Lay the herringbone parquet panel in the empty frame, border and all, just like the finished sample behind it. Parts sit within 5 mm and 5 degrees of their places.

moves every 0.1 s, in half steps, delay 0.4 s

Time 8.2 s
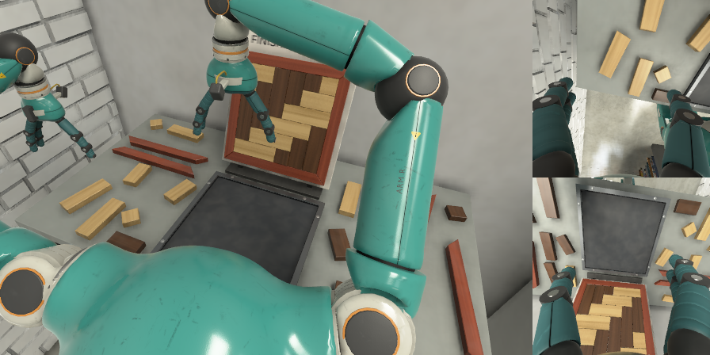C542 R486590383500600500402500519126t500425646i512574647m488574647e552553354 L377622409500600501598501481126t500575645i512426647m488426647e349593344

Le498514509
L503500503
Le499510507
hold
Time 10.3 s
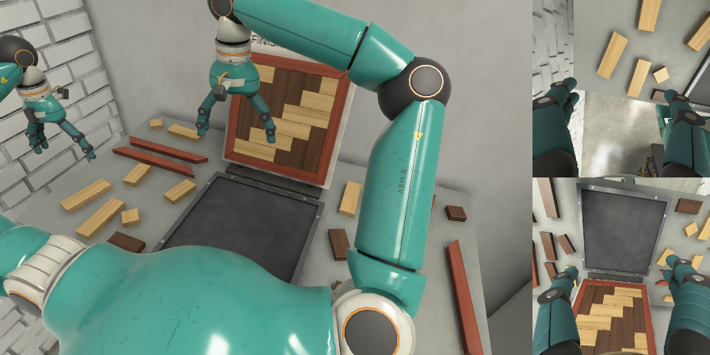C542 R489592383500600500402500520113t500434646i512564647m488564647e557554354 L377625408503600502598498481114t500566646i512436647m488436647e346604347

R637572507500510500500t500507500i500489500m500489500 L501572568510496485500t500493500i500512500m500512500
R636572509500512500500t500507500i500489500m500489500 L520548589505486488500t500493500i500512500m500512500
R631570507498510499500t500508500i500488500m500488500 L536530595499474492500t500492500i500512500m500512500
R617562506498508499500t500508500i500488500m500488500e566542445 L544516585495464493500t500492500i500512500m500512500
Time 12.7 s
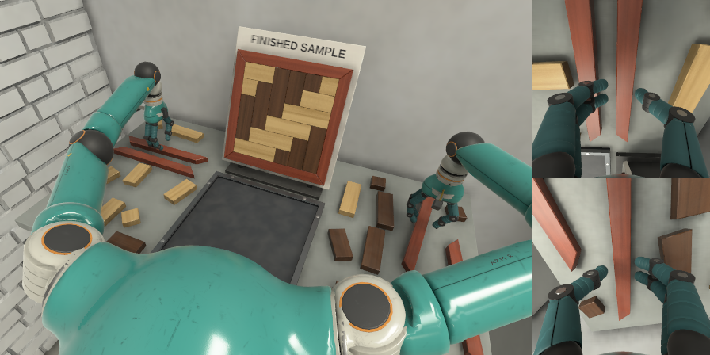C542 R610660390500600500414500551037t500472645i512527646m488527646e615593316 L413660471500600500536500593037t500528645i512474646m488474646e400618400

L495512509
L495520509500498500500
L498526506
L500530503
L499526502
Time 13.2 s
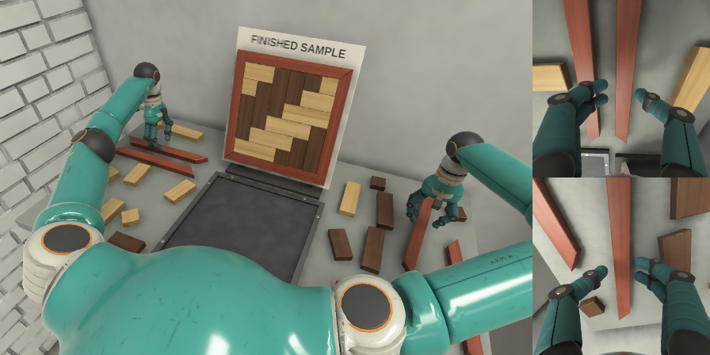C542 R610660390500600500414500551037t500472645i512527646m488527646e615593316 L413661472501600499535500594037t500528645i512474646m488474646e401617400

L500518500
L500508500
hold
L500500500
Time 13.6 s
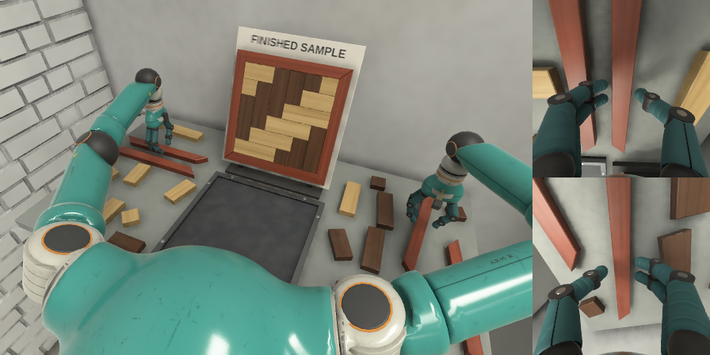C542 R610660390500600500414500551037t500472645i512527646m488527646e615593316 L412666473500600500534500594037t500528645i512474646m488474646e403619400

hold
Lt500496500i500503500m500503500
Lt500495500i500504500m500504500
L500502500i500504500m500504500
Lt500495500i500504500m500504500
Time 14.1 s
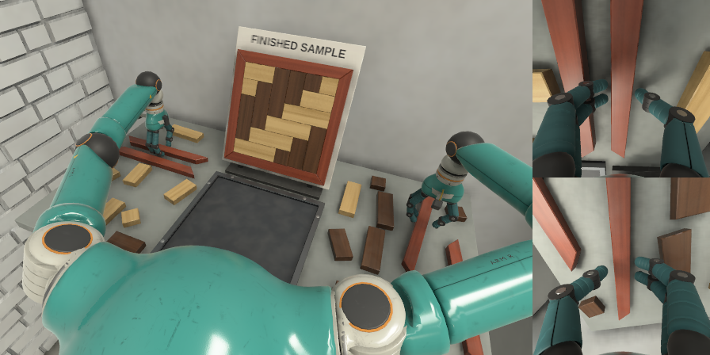C542 R610660390500600500414500551037t500472645i512527646m488527646e615592316 L412668473500600500534500594037t500528645i512474646m488474646e402620400

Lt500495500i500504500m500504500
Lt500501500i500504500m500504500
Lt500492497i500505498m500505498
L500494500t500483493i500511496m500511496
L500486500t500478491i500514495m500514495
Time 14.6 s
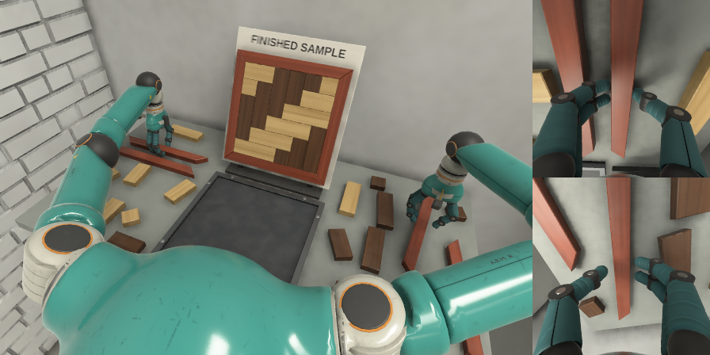C542 R610660390500600500414500551037t500472645i512527646m488527646e615592316 L412668473500600500534500594027t500523646i512479647m488479647e402620400

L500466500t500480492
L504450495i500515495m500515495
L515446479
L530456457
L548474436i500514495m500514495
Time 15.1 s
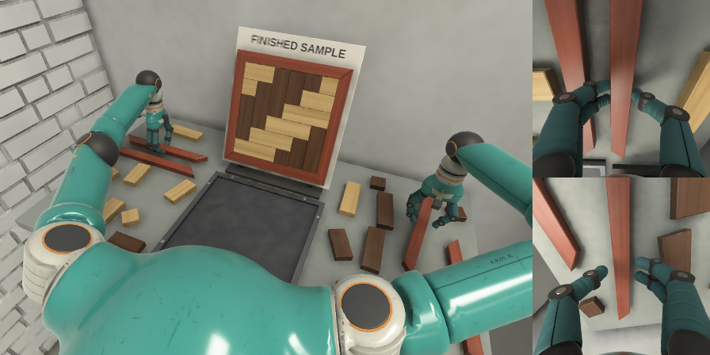C542 R610660390500600500414500551037t500472645i512527646m488527646e615593316 L412666473500600500534500594024t500521645i512479646m488479646e402620400

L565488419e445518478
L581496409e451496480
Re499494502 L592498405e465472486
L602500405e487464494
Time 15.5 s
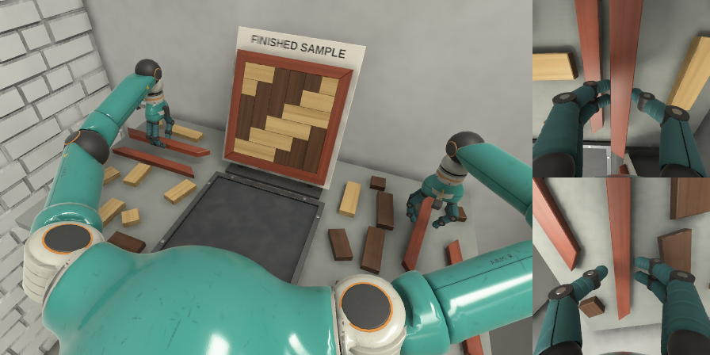C542 R610660390500600500414500551037t500472645i512527646m488527646e615592316 L417656467500600500534500594024t500521645i512480646m488480646e398618399

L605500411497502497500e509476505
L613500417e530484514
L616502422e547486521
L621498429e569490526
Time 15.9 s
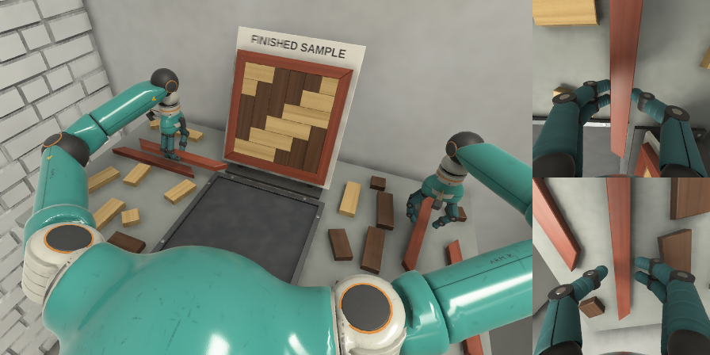C542 R610660390500600500414500551037t500472645i512527646m488527646e615592316 L435655449499600501534499594024t500521645i512479646m488480646e388617395

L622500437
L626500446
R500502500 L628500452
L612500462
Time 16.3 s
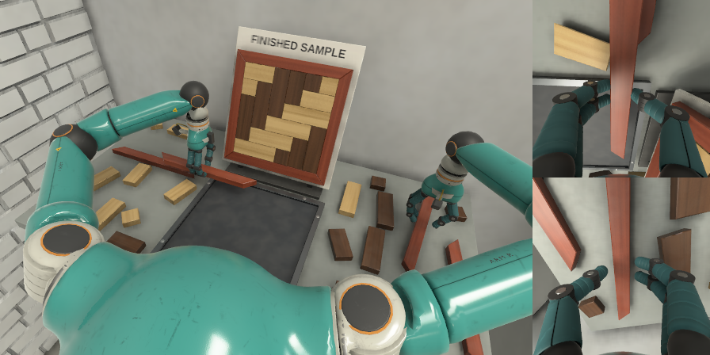C542 R610660390500600500414500551037t500472645i512527646m488527646e615592316 L459656432500600500535500594024t500521645i512479646m488480646e393613397

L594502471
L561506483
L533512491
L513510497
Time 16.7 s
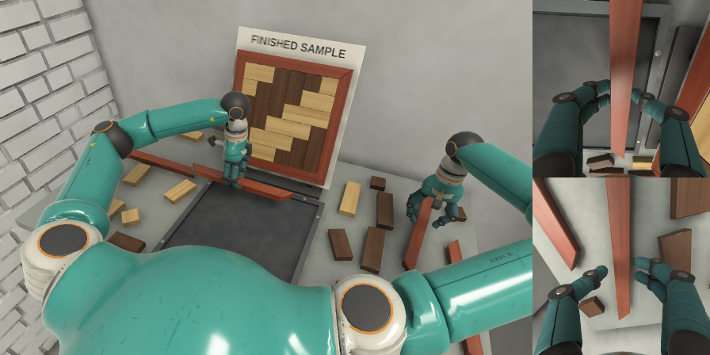C542 R610660390500600500414500551037t500472645i512527646m488527646e615592316 L486656421500600500535500594024t500521645i512479646m488480646e413613402

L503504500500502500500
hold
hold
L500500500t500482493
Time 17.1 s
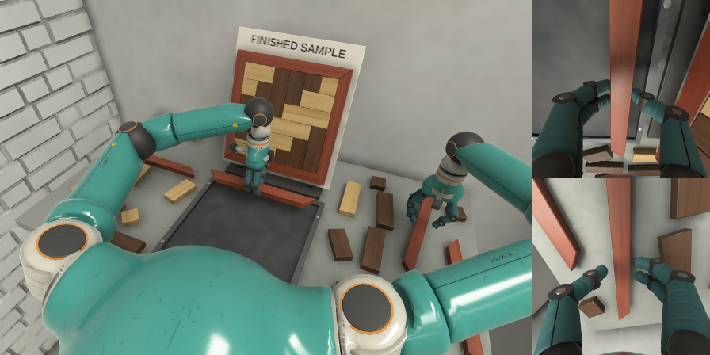C542 R610660390500600500414500551037t500472645i512527646m488527646e615592316 L497658417501600500535500594024t500521645i512479646m488480646e426614403

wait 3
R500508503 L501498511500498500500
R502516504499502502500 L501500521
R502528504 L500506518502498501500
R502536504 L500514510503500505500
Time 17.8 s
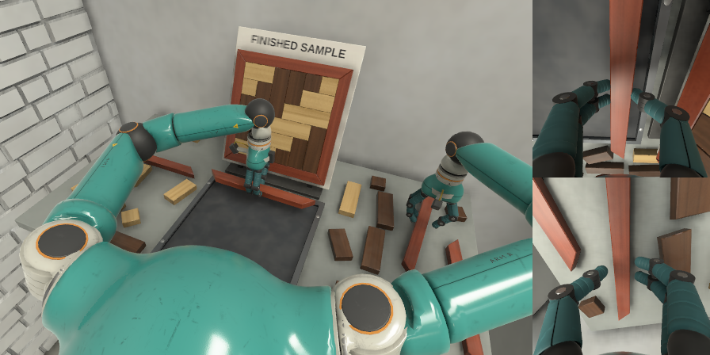C542 R610660390500600500414500551037t500472645i512527646m488527646e615592316 L498658418500600500536500593024t500521645i512480646m488480646e426614403

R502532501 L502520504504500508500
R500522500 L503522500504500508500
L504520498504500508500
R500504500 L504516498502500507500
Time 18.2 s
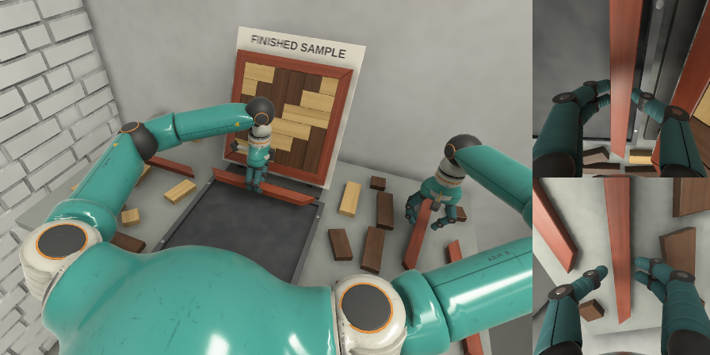C542 R610663391499600499414500552037t500472645i512527646m488527646e615592318 L498658421500600500535500594024t500521645i512480646m488480646e427614403

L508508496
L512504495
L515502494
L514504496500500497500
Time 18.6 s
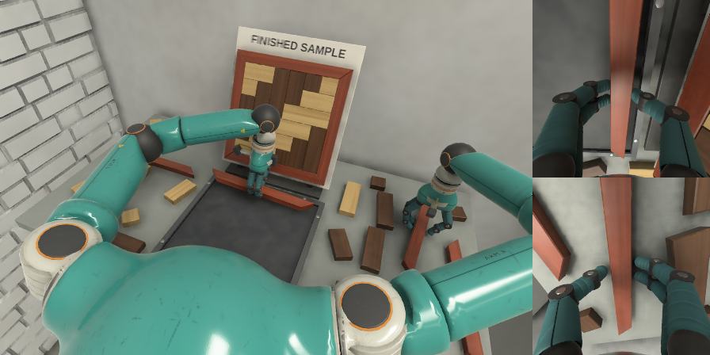C542 R610668391500600499415500552037t500472645i512527646m488527646e615594319 L498663421494600502535500594024t500521645i512480646m488480646e430615403

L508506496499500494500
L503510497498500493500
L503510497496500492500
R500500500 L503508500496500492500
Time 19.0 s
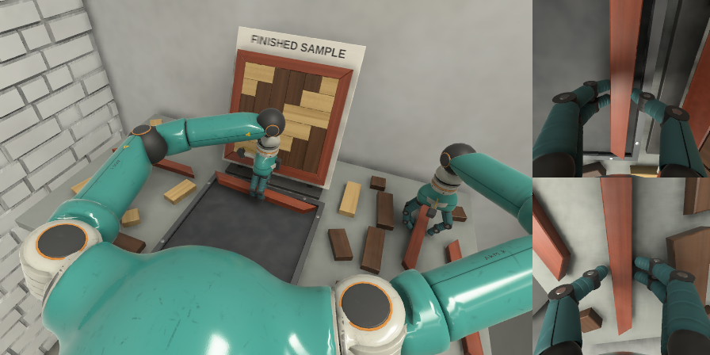C542 R611668391500600499415500552037t500472645i512527646m488527646e615594319 L500664420493600503535500594024t500521645i512480646m488480646e433615403

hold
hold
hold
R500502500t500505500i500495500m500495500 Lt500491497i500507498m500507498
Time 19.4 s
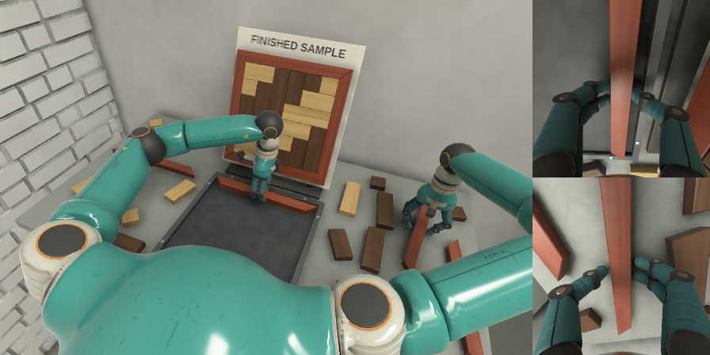C542 R610668391500600499414500552037t500472645i512527646m488527646e615594319 L501666420497600501535500594024t500521645i512479646m488480646e431617403

L504496498504500498500t500501500i500501500m500501500
Rt500505500 L504492495515500494500t500502500i500498500m500499500
Rt500505500i500495500m500495500 L501490493525500489500t500502500i500497500m500497500
Rt500501500i500499500m500499500 L498490493530500489500
Rt500509497i500493498m500493498 L498492496530498489500t500501500
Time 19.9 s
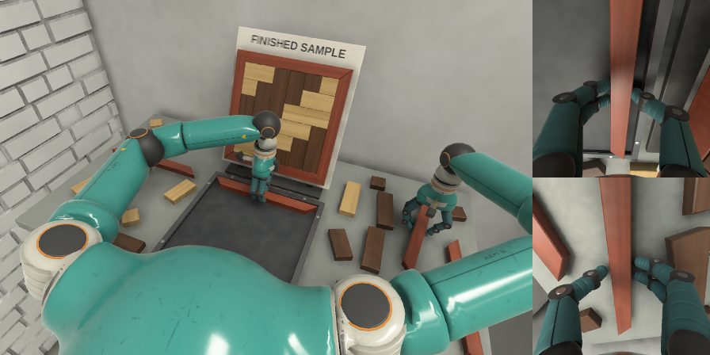C542 R610668391500600500415500552036t500473645i512526646m488526646e615594319 L501667420499600501535500594024t500521645i512479646m488479646e430618403

R500496500t500517493i500487496m500487496 L503494503520500491500t500502500
R500488500t500520492i500485495m500485495 L504498511508500496500i500499500m500499500
R500476500t500518492i500486495m500486495 L506502518503500500500t500502500
R500468500t500518493i500485495m500485495 L509504518
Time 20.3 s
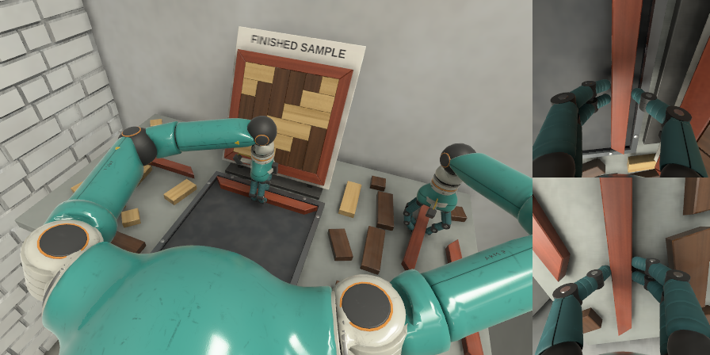C542 R610669391499600500415500552027t500477646i512522647m488522647e615594319 L501665419504599517534483592029t500523645i512477646m488477646e425617403

R500470500i500486495m500486495 L507504516
R500476500 L506502515
R502486501t500517494 L504502508
hold
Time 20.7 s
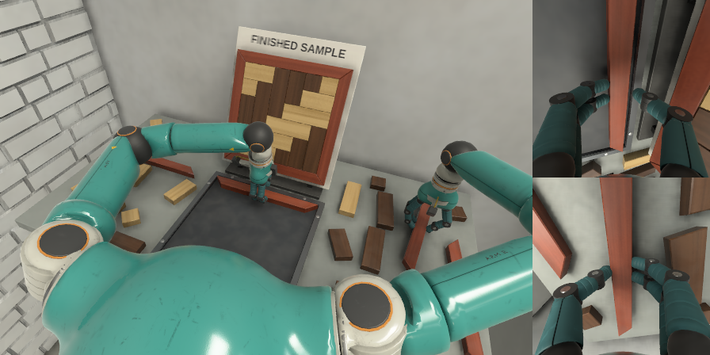C542 R610666391499600500414500552024t500479645i512521646m488521646e615593318 L502664422508596526533473590032t500525645i512476646m488476646e424617403

hold
Li500502500m500502500
R498500499 L500500500t500505500i500496500m500496500
R494492498t500516494i500487496m500487496 L500494497t500510500i500491500m500491500
